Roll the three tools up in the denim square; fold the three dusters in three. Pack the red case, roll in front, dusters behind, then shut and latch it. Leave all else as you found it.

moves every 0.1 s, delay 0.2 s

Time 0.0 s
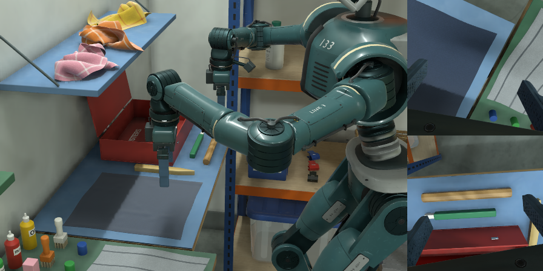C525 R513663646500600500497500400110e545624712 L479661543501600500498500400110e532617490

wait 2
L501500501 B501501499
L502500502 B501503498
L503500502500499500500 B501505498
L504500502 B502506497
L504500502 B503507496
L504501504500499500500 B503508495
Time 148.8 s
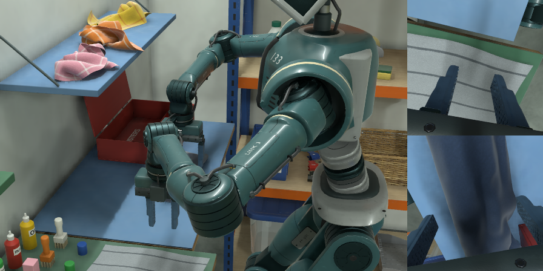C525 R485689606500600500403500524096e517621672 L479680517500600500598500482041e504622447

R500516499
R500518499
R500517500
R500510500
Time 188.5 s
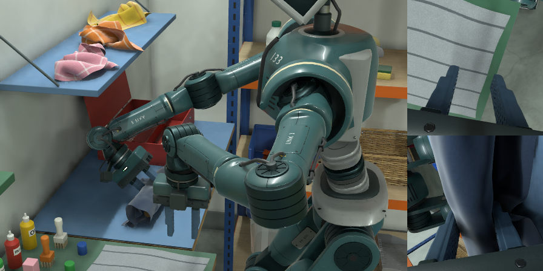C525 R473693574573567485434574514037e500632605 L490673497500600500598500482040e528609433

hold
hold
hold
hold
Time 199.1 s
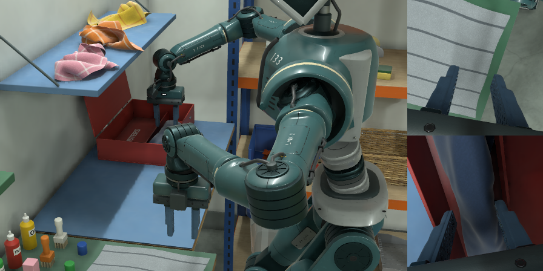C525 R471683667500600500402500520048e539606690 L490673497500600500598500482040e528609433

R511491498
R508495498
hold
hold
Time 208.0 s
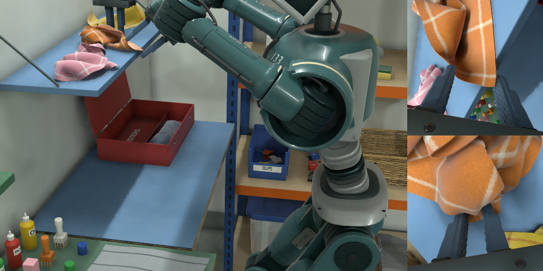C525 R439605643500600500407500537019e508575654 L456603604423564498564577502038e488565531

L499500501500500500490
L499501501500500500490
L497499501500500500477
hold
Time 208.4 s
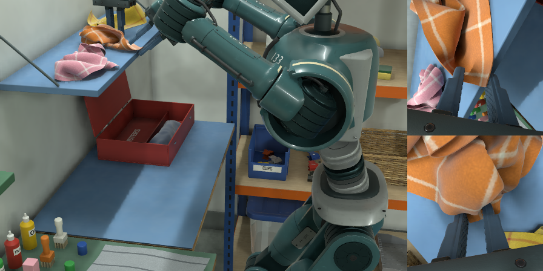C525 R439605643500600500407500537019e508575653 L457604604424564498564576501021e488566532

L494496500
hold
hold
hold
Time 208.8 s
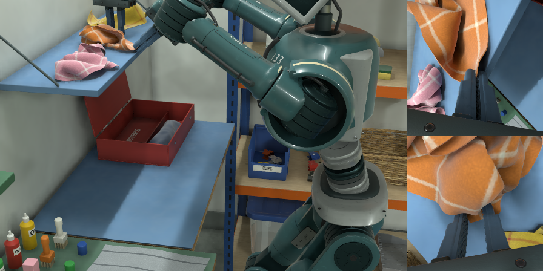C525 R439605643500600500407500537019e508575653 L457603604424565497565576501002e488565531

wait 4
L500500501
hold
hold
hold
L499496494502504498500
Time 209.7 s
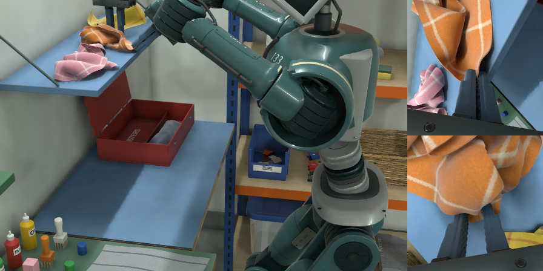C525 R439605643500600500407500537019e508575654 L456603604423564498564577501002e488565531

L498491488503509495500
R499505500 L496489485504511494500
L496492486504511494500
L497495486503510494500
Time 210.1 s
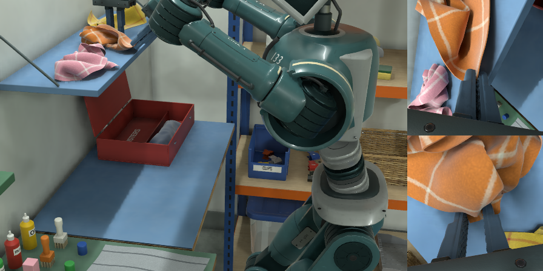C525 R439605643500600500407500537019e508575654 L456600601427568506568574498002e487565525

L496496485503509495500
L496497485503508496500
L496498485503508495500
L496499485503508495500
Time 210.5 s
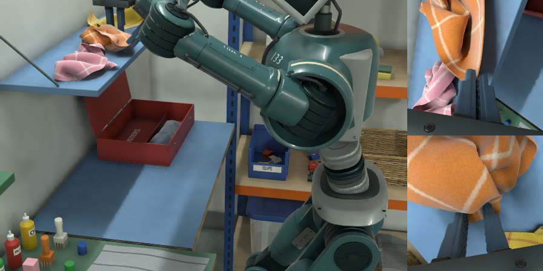C525 R439605643500600500407500537019e508575653 L455598594434572521572569492002e483567510

L496499485503507496500
L497500491501504498500
L498501498500502499500
hold
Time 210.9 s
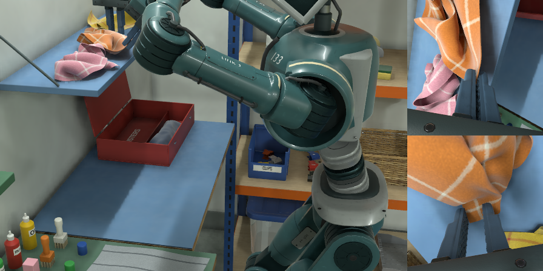C525 R439605643500600500407500537019e508575653 L454597587441575531575565486002e482571497

hold
hold
R499505501500499499490
R499505501500499499490
R499505500500500499490
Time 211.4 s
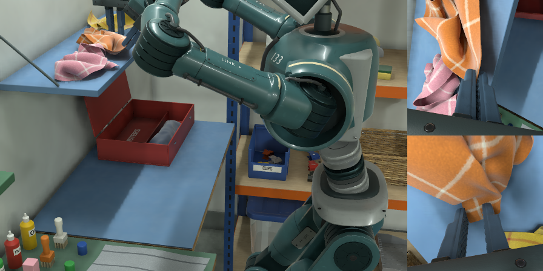C525 R439605643500600500407500537019e508575653 L453597588442575532575565486002e481571497

R500505500500500499494
R500505500500500499495 L500500500
R500505500500500499495
R500505500500500498495
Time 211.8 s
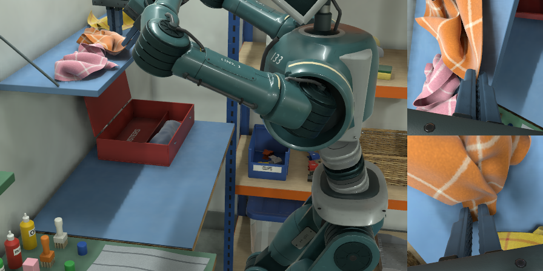C525 R439605643500600500407500537009e508575653 L453597588442575532575565486002e481571497

hold
hold
hold
hold
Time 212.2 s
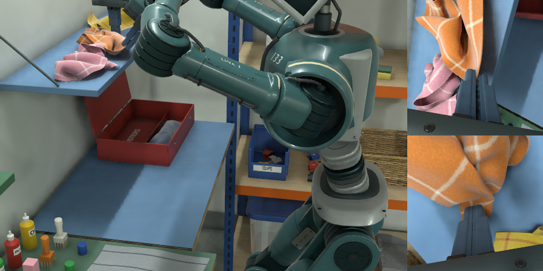C525 R439605643501600500407501537000e508575653 L453597588442575532575565486002e481571497

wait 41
R500500499
R499496499501500500510
R499496499
hold
R500499500
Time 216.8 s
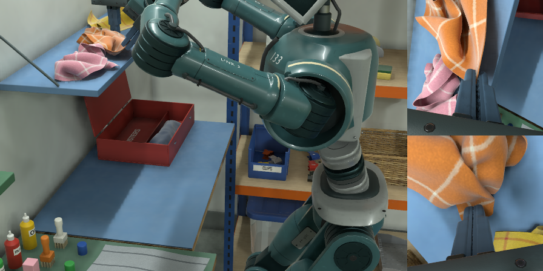C525 R438604643501600501407500537004e508575652 L453597588442575532575564486002e481571497

R500499500500500500511
hold
hold
hold
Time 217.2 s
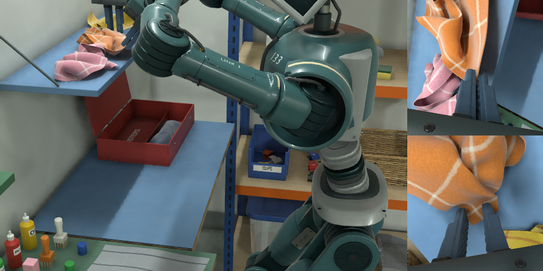C525 R439603643501600501407500537021e508574652 L453597588442575532575565486002e481571497

R500501500
R500502499
R500504499
R500506500
R500507500
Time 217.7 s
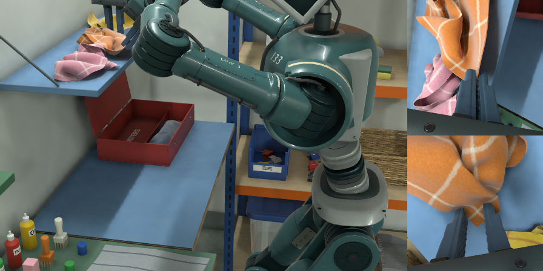C525 R439604643501600501407500537021e508575652 L453597588442575532575565486002e481571497

hold
hold
hold
hold
hold
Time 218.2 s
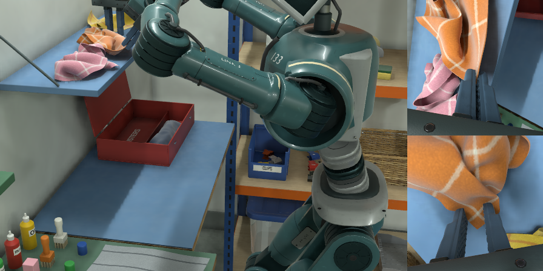C525 R439605643500600501407499537021e508575653 L453597588442575532575565486002e481571497

R499505500500499499490
R499505500500499499490
R500505500500500499491
R501505500500500498494
hold
R499505501500500499500
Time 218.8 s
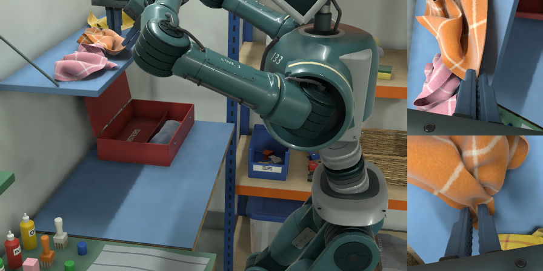C525 R438605643499600501407499537009e508575653 L453597588442575532575565486002e481571497

hold
hold
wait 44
R505493499501499503500 L501497498499500497500
R511481497502497507500 L502494496499500495500
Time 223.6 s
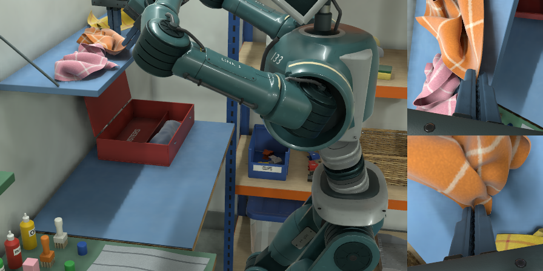C525 R439605643500600500407500537003e508575653 L453597588442575532575565486002e481571497

R516476496502496509500 L505492495499500494500
R519480495502497508500 L507492494499500494500
R522486494501497506500 L507494494499500494500
R526491494501496504500e521494520 L508496493498500493500
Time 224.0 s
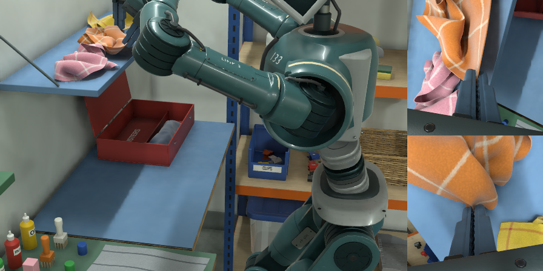C525 R443598642491600503406491533002e514572660 L455595586446579531579560485002e482571497

R530493493501496502500e525490518 L510495493498500492500
R533494493501496502500e525490517 L512495492498500492500
R533496493501496502500e524495517 L513497491499500493500
R532498493501497502500 L514499491499499492500
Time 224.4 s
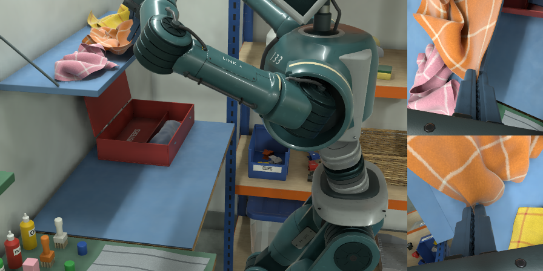C525 R454593639484599504405483528002e524569669 L458592583455584529585551484002e483569496

R530500491500497500500 L515501490498500490500
R530501489500497497500 L516503489497500488500
R529504487500498496500 L517505487497500487500
R526506485499498496500 L517506486497500487500
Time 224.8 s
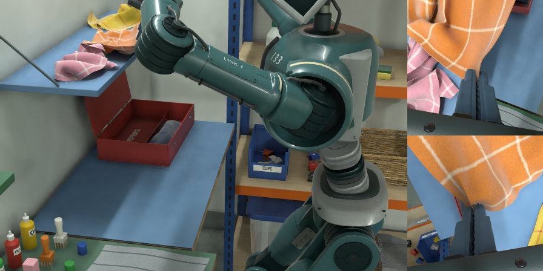C525 R468592635480598504405480522002e533568676 L465591579466590527590539483002e483569494

R525507484499498496500 L519507485497500487500
R525508483500498496500 L520509485497500487500
R526510482499499494500 L521511483498500489500
R525513482498500491500e500499499 L522514481498500490500
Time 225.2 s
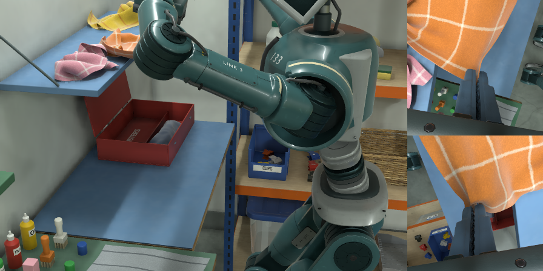C525 R482595628486599503403486519002e536568678 L474594572486596523597518482002e482572490

R524517481498500490500e498499498 L524517480498500490500
R524520479498500490500 L525520480498500489500
R522521480498500490500 L523521480498500489500e502512480
R520521481498500490500 L521522481498500490500
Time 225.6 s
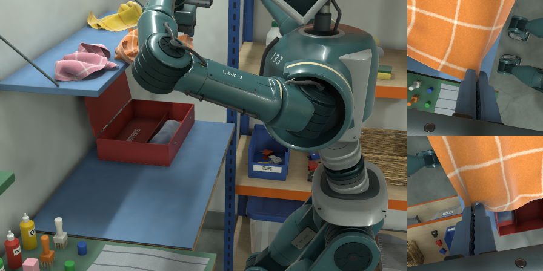C525 R492600621497600502402496518002e536568677 L483600565499598521598504482002e482576485

R518521482498500492500 L518521482498500492500
R516521483498500493500 L516520483499500493500
R514520484498500494500 L514520484499500494500
R513520484499500495500 L513521484499500495500
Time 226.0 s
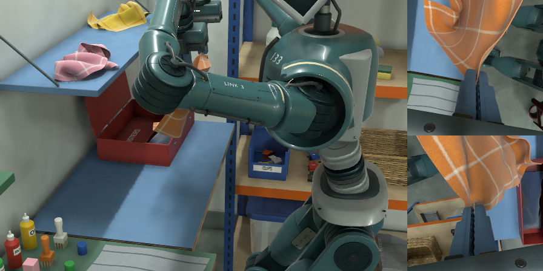C525 R501610612510599499402510518002e532569676 L492609557513597518598490482002e483582476

R512521485499500495500 L513521484498500494500
R512521485499500494500e490504494 L511521485498500494500
R510522486499500494500e490504494 L509521486499500494500
R508520487499500495500e489506495 L508520487499500495500
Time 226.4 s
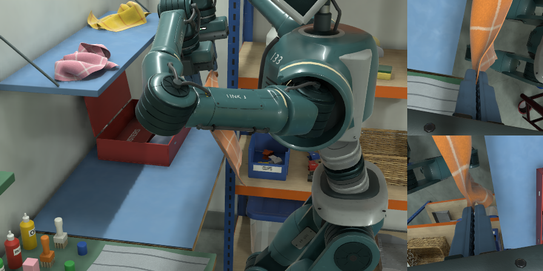C525 R507619605519598498404519518002e528572674 L498618549522596517597481483002e485588469

R505512492499500497500e493504497 L505513492499500497500
hold
hold
hold
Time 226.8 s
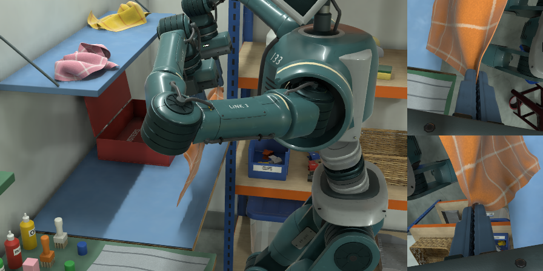C525 R510627600526596496405526518002e523573672 L502626544528595515595474483002e487594463

hold
hold
hold
hold
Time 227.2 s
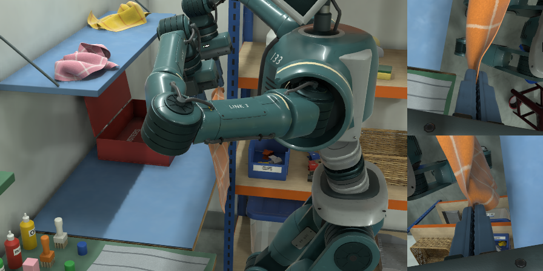C525 R510627600526596496405526518002e524573672 L502626544528595515595474483002e487594464

hold
hold
hold
hold
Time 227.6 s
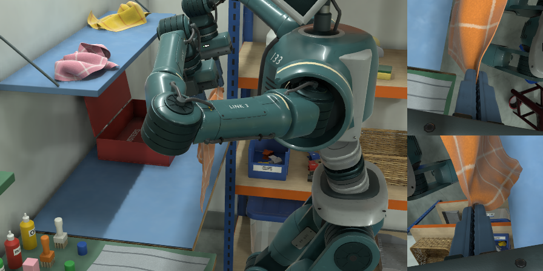C525 R510627600526596496405526518002e524573672 L502626544528595515595474483002e487594464

hold
hold
hold
hold
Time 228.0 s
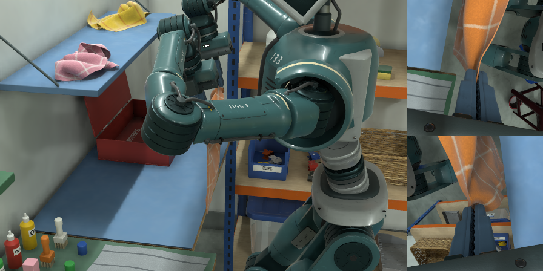C525 R510627600526596496405526518002e524573672 L502626544528595515595474483002e487594464

hold
hold
hold
hold
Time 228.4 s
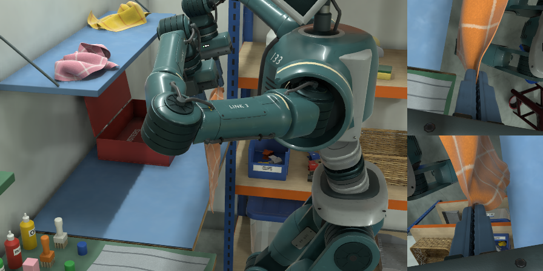C525 R510627600526596496405526518002e524573672 L502626544528595515595474483002e487594464

hold
hold
hold
hold
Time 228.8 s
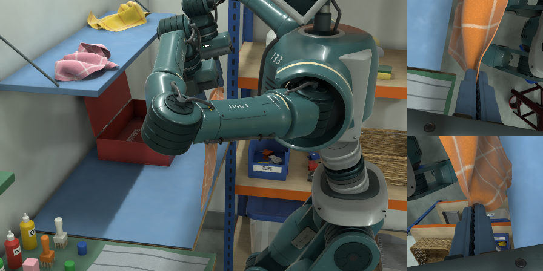C525 R510627600526596496405526518002e524573672 L502626544528595515595474483002e487594464

hold
hold
hold
hold
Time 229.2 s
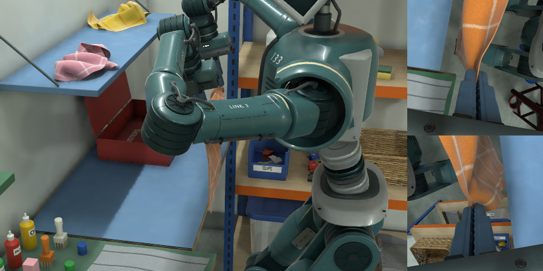C525 R510627600526596496405526518002e524573672 L502626544528595515595474483002e487594464

hold
hold
hold
hold
